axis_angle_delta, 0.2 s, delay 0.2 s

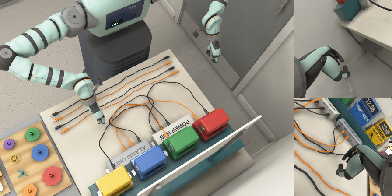R 423 -299 49, -3 0 -100, 100 2 -3, 7, tips 14 25 90, 15 53 92, 6 37 62. L 408 326 49, -4 0 -100, -100 -1 4, 7, tips 15 -25 90, 15 -53 92, 5 -37 62. Base. Camera 877 -435 1290, -32 27 -91, 51 86 8

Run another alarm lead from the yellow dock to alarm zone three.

right position: 0.0 0.1 0.0; gripper: 0.7; thumb: 0.0 0.0 0.0; index: 0.0 0.0 0.0; middle: 0.0 0.0 0.0
left position: 0.0 0.1 0.0; gripper: 0.7; thumb: 0.0 0.0 0.0; index: 0.0 -0.1 0.0; middle: 0.0 0.0 0.0
base: -1.1 -5.6 0.0
